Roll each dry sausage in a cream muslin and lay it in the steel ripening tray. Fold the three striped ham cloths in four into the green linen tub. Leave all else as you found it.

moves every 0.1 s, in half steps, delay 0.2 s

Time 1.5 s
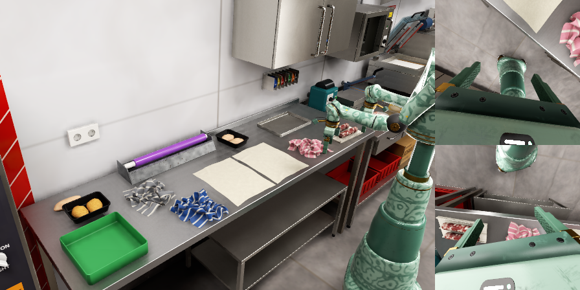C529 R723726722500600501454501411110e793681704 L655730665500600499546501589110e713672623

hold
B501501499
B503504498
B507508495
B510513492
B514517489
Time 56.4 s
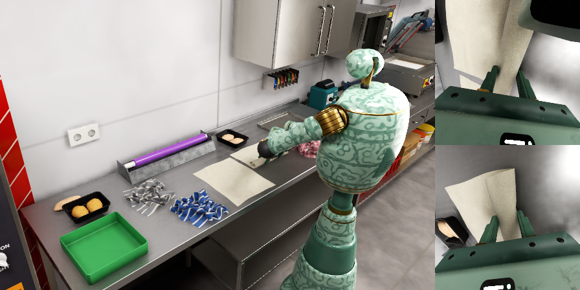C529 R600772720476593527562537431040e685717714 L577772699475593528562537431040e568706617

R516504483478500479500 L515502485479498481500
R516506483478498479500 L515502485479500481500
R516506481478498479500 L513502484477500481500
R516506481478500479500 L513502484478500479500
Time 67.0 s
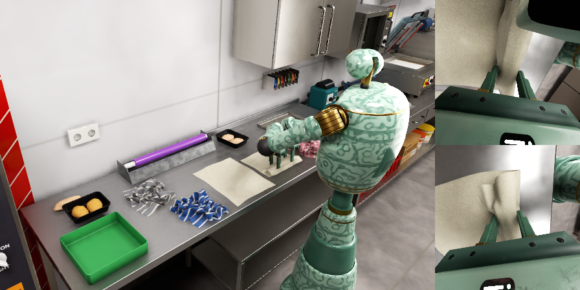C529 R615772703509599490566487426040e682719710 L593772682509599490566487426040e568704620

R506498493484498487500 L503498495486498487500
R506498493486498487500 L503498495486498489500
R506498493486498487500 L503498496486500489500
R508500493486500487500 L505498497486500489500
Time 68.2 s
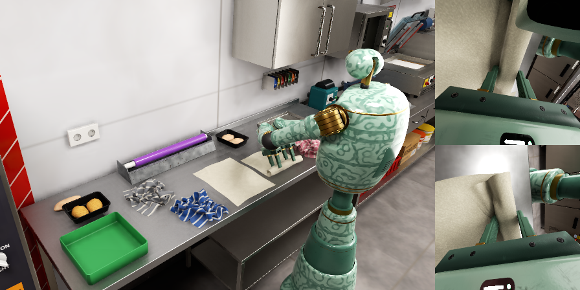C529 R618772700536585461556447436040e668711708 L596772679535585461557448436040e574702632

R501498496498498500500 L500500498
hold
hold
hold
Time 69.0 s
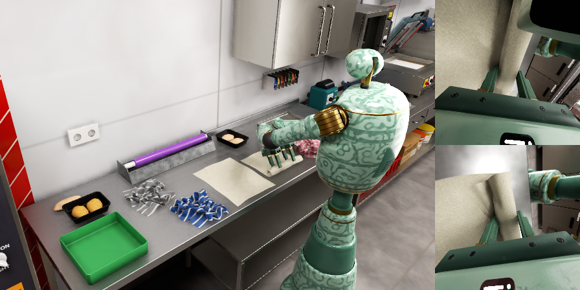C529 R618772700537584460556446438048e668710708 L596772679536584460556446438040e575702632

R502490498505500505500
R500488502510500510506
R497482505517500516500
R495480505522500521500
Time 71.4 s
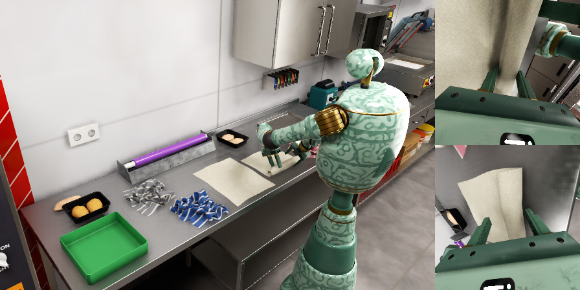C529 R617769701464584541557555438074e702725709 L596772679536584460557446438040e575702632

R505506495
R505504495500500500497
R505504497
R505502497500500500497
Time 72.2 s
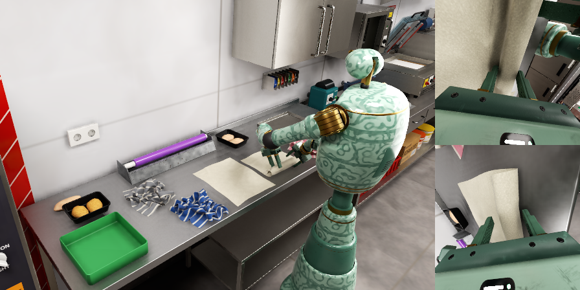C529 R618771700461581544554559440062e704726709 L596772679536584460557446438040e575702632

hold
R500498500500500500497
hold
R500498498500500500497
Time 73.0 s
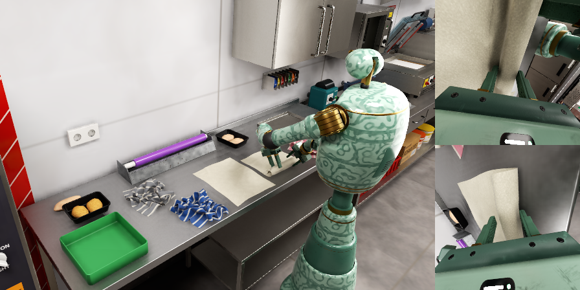C529 R618771700461581544554559440050e703726709 L596772679536584460557446438040e575702632

hold
R500498500500500500497
hold
R500498500500500500497
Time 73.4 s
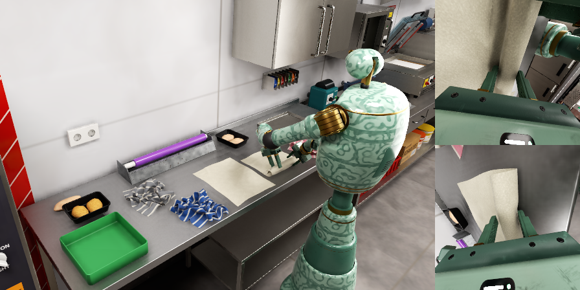C529 R618772700461581544554559440044e704726709 L596772679536584460557446438040e575702632

hold
R500500500500500500497
hold
hold
L502496498500502498512
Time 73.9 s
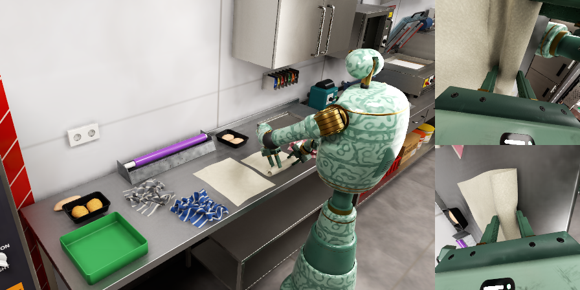C529 R618771700461581544555559440038e704726709 L596772679536584460557446438040e575702632

R500500500500502502497 L505492497500504498524
R500502500500502500497 L503492495
L503492495500502498504
R502502500500500500500 L503492496
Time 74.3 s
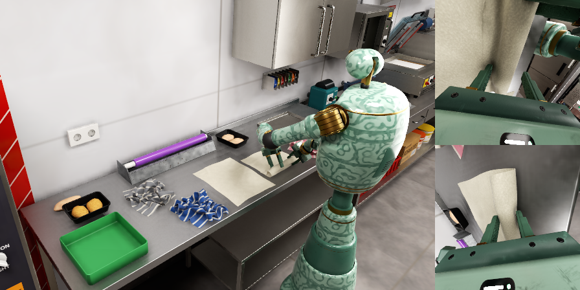C529 R618771700461581544554559440037e704726709 L596771679536584460556446437064e575702632

R502502500498500500500 L500494500500500500504
R502502500489500492497 L500494502505500505500
R500504500481500484500 L497492504510500510506
R500504500478500479500 L493486505517500516500
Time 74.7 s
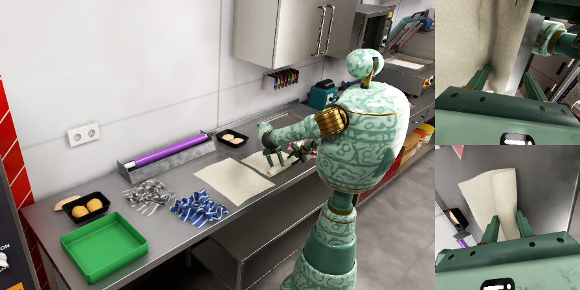C529 R618771700461581544554559440036e704726709 L596770678536584460556446437072e574702631

R500504498476500477500 L492482507522500521500
R500504498476500477500 L495484505524500523500
R502504498476500479500 L499490504524500521500
R502506498476500479497 L500496500524500521500
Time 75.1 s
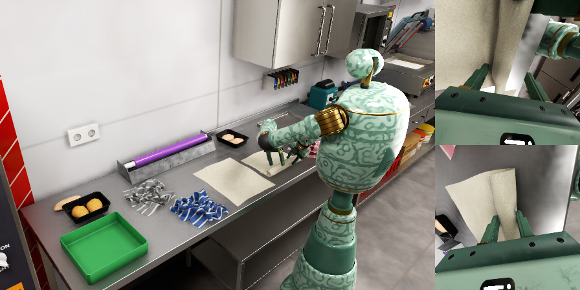C529 R618771701472591532560542432036e700725709 L595767680526592470561460431078e569701626

R502506498474498476500 L500500500524500521503
R503508496474498476500 L500502500524500521500
R503508496474500476500 L500502500524500521500
R503508496474500476500 L500500500524500521500
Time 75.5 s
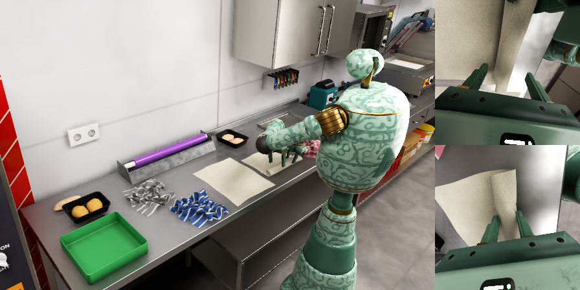C529 R617771701487598514566519427036e695723709 L595766680509599489566486426081e566701619

R503508496474500476500 L500500500526500522500
R503510496474500476500 L500500500526500524500
R503510496474500476500 L500500500524500523500
R503510496476498477500 L500500500524500523500
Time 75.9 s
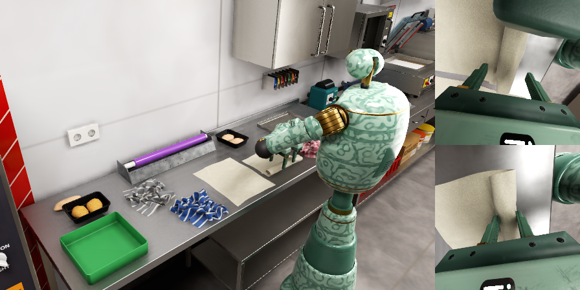C529 R617770701503600497567496425036e688721710 L595766680493599508566511426081e564704613

R502508498476498479500 L500500500524500523497
R504508499476500479500 L498504500524500521500
R505508497476500479500 L496508501524500521497
R502506498476500477500 L495514505526500524500
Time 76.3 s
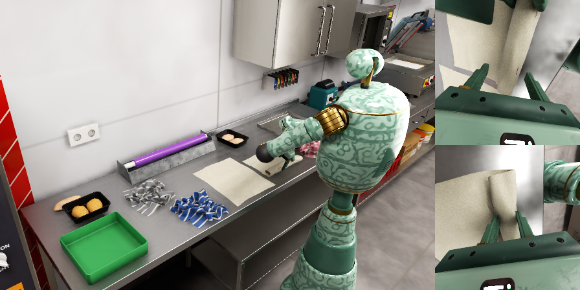C529 R617771701517596480565474428036e680717711 L595766680477594525563534430078e565707608

R502506498478500479500 L494518509524502521497
R502504498478500479500 L492516509519502516500
R502504498478498479500 L494512507512500511497
L497508504
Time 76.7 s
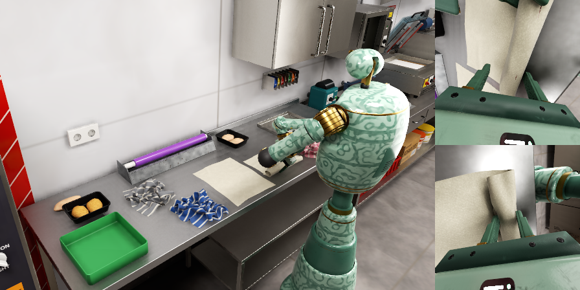C529 R617771701530589466559455434036e671712710 L594769681465585539557553437072e568711604

R503504496495500495500 L502506498502500502497
R505504497 L505506495
L506506493500500500497
R503504496500498500500
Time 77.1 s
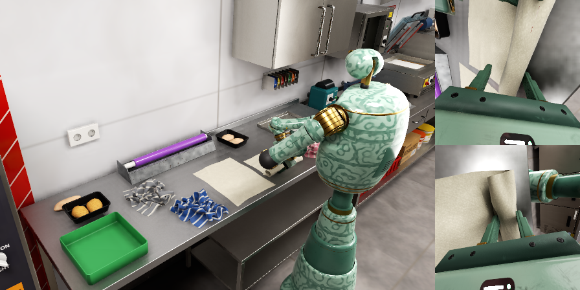C529 R617771701538582457554443439036e663707707 L593771682460581544554559440066e569712604

L500502498500500500497
hold
L500500500500500500497
hold
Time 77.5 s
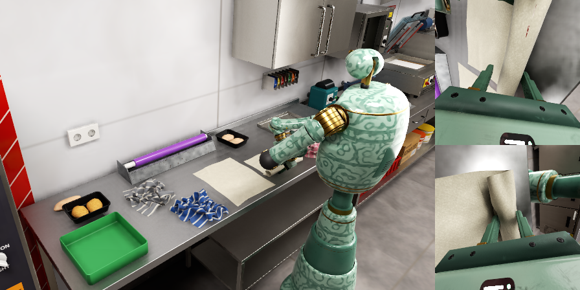C529 R617771701539582457555443439036e663707707 L594771681461581544554559440059e569713603

R502504498 L500498500500500500497
hold
L500498500500500500497
hold
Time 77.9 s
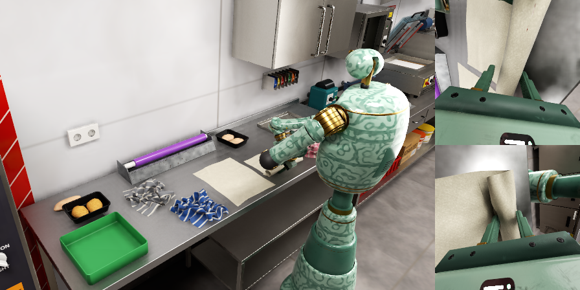C529 R617771701539582457554442439036e663707707 L594772681461581544554559440054e569713603

L500498502500500500497
hold
L500498500502500500497
hold
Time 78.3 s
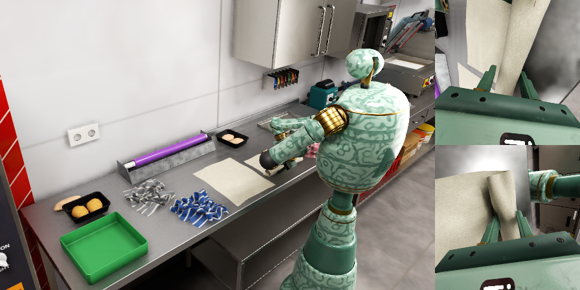C529 R617771701539582457554443439036e663706707 L594772681461581543554558439048e569713603

L500500500500500500497
hold
L500498502500500500497
hold
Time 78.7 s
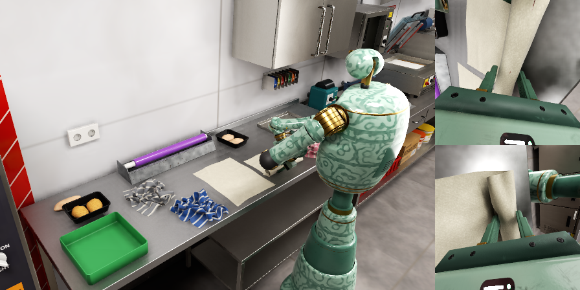C529 R617771701538582457554443439036e663706707 L594772681461581544554558439043e569713603

L500498500502500500497
hold
hold
hold
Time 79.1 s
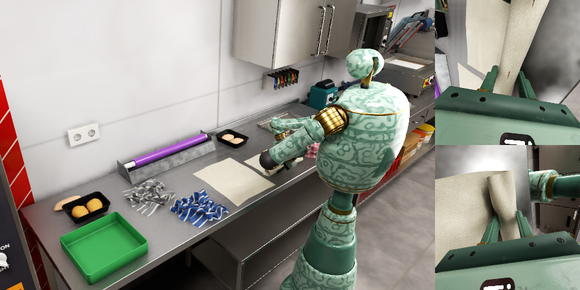C529 R617771701539582457554443439036e663706707 L594772681461581544554559439040e569713603

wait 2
R508506493500498502516 L497498504500498500500
R510504490500498502528 L497496504
R510502490 L497496504502498500500
R508498489498498500532
R506498491
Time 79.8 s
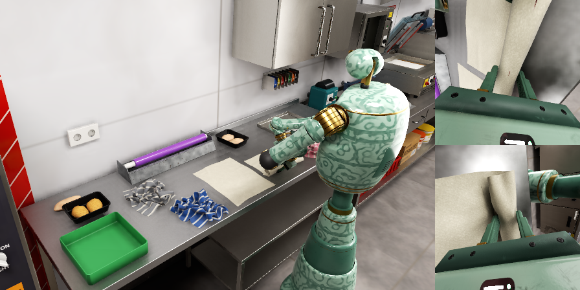C529 R617771701538582458555443439036e664708707 L594772681461581543554558439041e569713603

R503498495500498502527 L498498502500496498500
R500496500505500505500 L502500500491498492497
R497492504510500510506 L502498500483500484500e488484516
R494486507517500516500 L500498500477500481500
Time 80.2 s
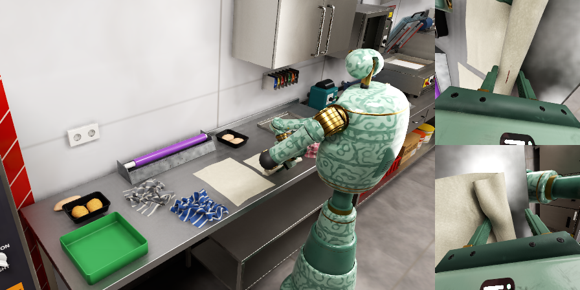C529 R618770700537583458556444439072e666709708 L593772681461582543555558439040e569713603

R494480509523500519500 L500498500478500479500
R495482505524500521500 L502498500478500479500
R498488502524500523500 L502498500478500479500
R500496498524500523500 L500498498478500479500
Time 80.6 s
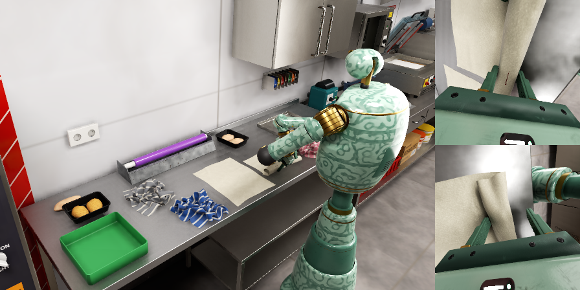C529 R617767701527591470561460432078e673712711 L593772682473592529561540432040e567709607

R502500500524500521503 L500496500478500479500
R502502500524500521500 L502496500478500479500
R500500500524500521500 L500498500477500481500
R500500498526500522500e535522489 L500498500477500481500
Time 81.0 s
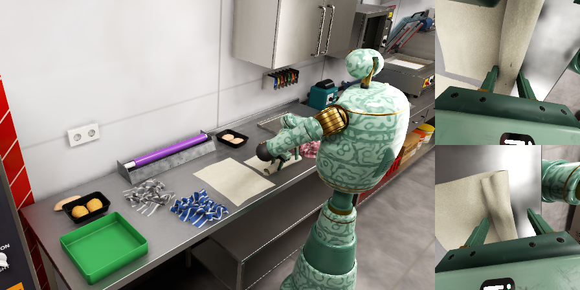C529 R617767702512598487566483427081e681716713 L593771682488598514566518427040e566706611

R500500500526500522500 L500496502478500479500
R500500500524500523500 L500498500478500479500
R500500500524500523500 L500498500477500481500
R500500498526500522500 L500498500478498479500
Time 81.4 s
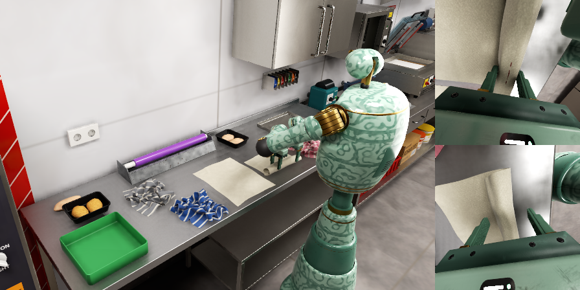C529 R617767702496600505567507426081e689720711 L593771682502600497567496426040e566704616

R500500500526500522497 L502498502478498479500
R500504502524500521500 L500498500477500481500
R500508502524500523497 L500498500477500481500
R497514505526500524500 L500498500478500479500
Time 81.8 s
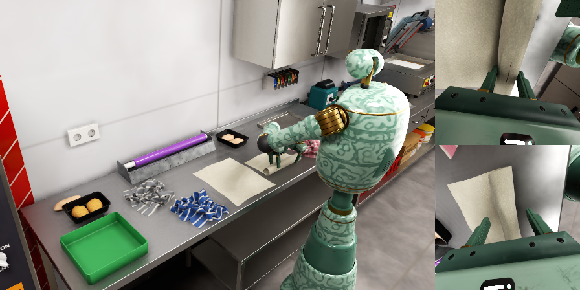C529 R616767702480595523564531430078e695723710 L593771682517597481565474429040e568702622

R492520507524500521497 L500498502478500479500
R492520509519500516500 L500498502477500481500
R492514507512500511497 L500498502481500482500
R498510502 L500498500488500487500
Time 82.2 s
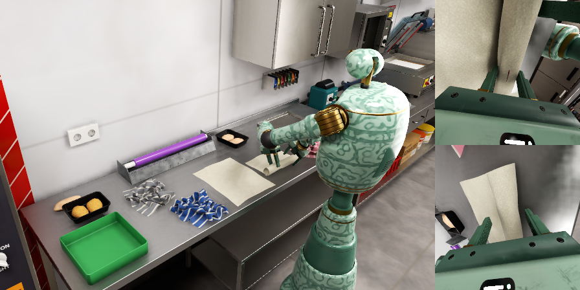C529 R616770703467587537558550436072e700724710 L593771682529590467560456434040e573701631

R503506496502500502497
R505508495
R506508493500500500497
L500498500
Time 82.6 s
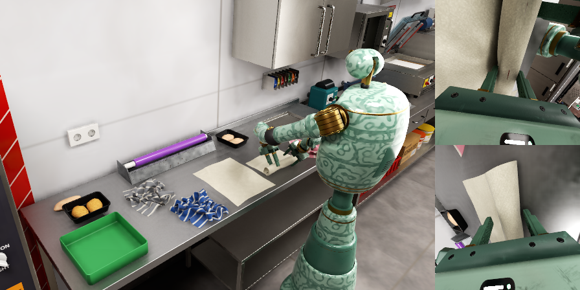C529 R615772703462583542555556439065e701725710 L593771682537583459556444438040e578700637

R505506495498500500497
hold
R502504498498500498497
hold
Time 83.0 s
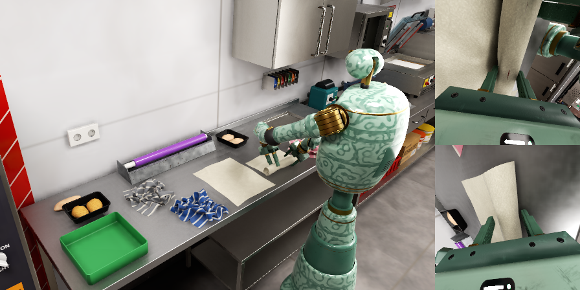C529 R615772703462583542555557439058e702725710 L593771682537583459556445438040e577700637

R500502500500500500497
hold
R500500500500500500497
hold
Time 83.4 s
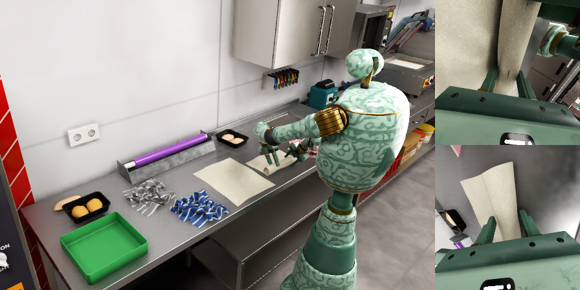C529 R616773702463583542556556439051e702725709 L593771682537583459556445438040e577700637

R500500500500500500497
hold
R502500498500500500497
hold
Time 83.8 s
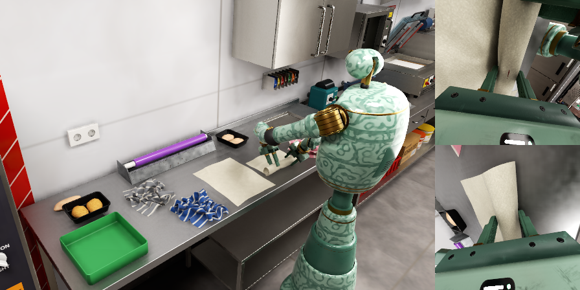C529 R615773703463583542556556439046e702725709 L593771682537583459556445438040e577700637

R502500498500500500497
hold
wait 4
R500498500 L500498498498500502516
R500498502500498498500 L501496496498500500528
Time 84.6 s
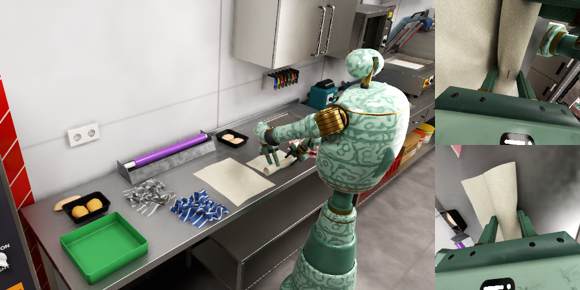C529 R616773703462583542555556438043e702725709 L593771682537583459555445438040e577700637

R497496504500498498497 L503492495
L505492495500498500504
L505492497
R500498500498502500500 L502494498500500502504
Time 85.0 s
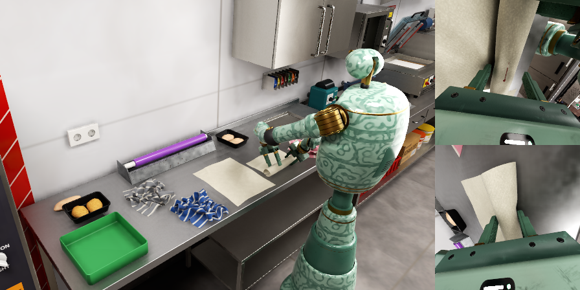C529 R615772703463583541556556439043e701725710 L594770681537583458555444438072e577700636

R502498500491502492500 L498494500505500505500
R502500498483500484500 L498494502510500510506
R500500498479498481500 L495488505517500516500
R498498498477500481500 L494482507523500519500
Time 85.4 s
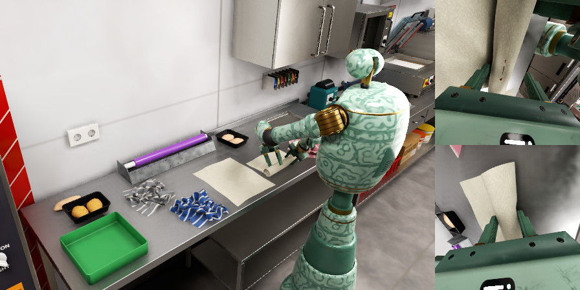C529 R616772703466586538558551436043e701725710 L594769681535585460557447437082e575699635

R500498498478500479500 L495482505524500521500
R502498498478500479500 L498488500524500521500
R500498498477500481500 L500494498522500521500
R500498500477500481500 L500500498524500521503
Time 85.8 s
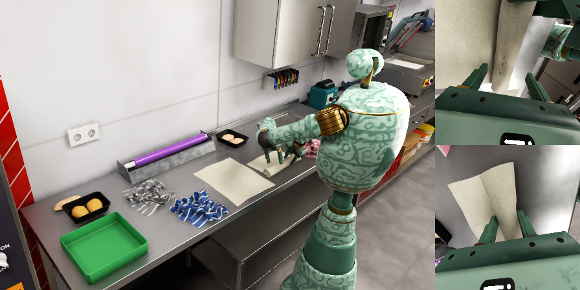C529 R615773703480595524564531430043e696724710 L592766683522594475564466431082e568698628

R500498498477500481500 L500502498524500521500
R502498500478500479500 L502502498524502521500
R500498498480500479500 L502500498524502521500
R500496498479500481500 L500500500524500523500
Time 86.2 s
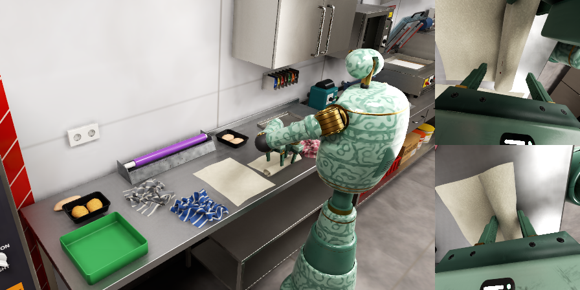C529 R616772703493599507567510426043e691722710 L592766682507599492567489427085e565699620

R500496498477500481500 L500500498524500523500
R502498500477500481500 L500502498524500521500
R502498500477498481500 L500500500524500521500
R502498500477498481500 L500500498524500521497
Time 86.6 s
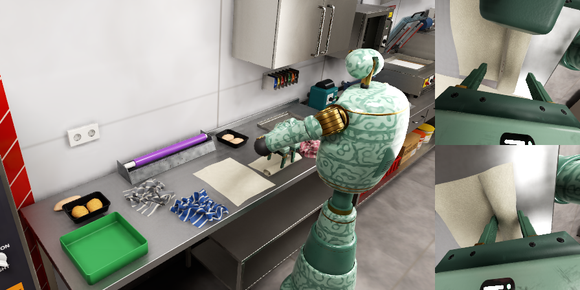C529 R616772703508599492567489426042e684719711 L593766682490599509566513427085e563701615

R500498498478500479500 L500502500524500523500
R500498500480500479500 L500508502524500523497
R500496498480500479500 L495516505524500521500
R502496500477500481500 L492522507524500521497
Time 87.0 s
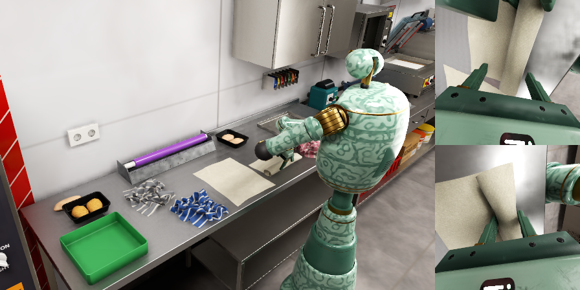C529 R616772703522594476564467430042e677715711 L592766683475593526563536431079e564704610

R500498500477500481500 L492520509519500516500
R500498500479500481500 L494514507512502511497
L497508504507500506500
R500498498496500497497 L501506496502500502497
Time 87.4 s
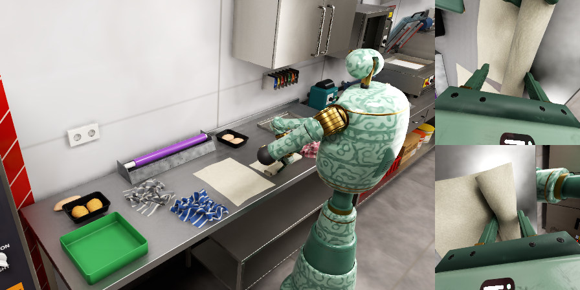C529 R616772703535585461558448437041e667709708 L591770684464584540557554438073e567709607

L506506493
R504498499500498500497 L506504493500500500497
R502500500
L500502498500500500497
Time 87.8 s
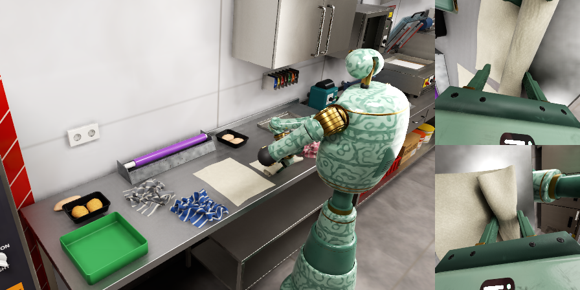C529 R616772702537583458556444438040e662706707 L592771684463583541556555438067e567710606

hold
L500500500500500502497
hold
L500500500500500500497
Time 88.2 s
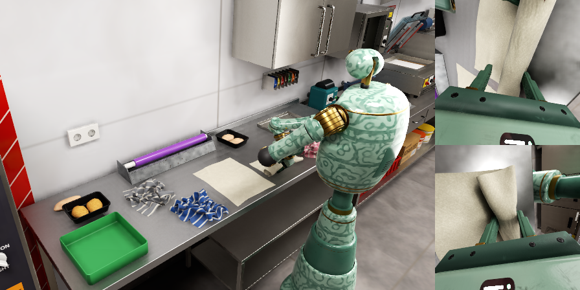C529 R616772703538583459556444439040e662706707 L592772683463583541556555439061e568710606

hold
L500500500500500500497
hold
L500498500502500500497
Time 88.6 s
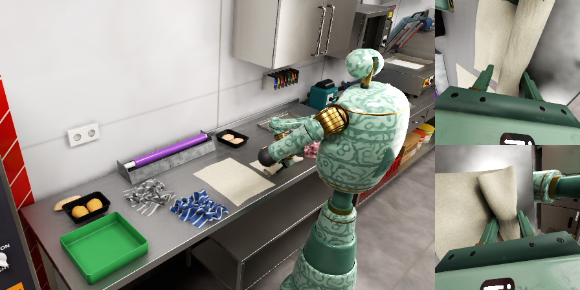C529 R616772703538583459556444439040e662706707 L592772683463583541556555438056e568710606

hold
L500498500500500500497
hold
L498500502500500502497
